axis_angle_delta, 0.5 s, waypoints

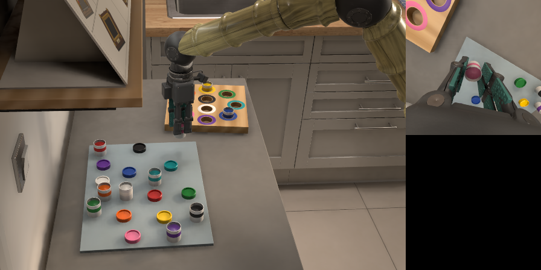R 689 -550 965, 0 0 -100, 0 100 0, 32. Camera 1084 715 1833, -28 -78 -56, -95 32 3

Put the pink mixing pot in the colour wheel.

position: -6.2 -14.8 -0.6; rotation: -0.95 0.30 -0.12 0.3; gripper: 0.0
